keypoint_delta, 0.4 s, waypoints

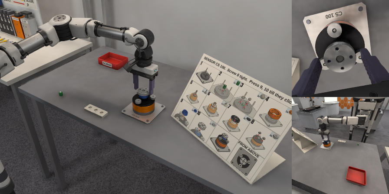R -8 579 905, 0 100 0, -83 0 55, 66. Base. Camera 693, 0 57 82, 100 0 0

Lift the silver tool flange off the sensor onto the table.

R500505499500500502499500500 B500500500
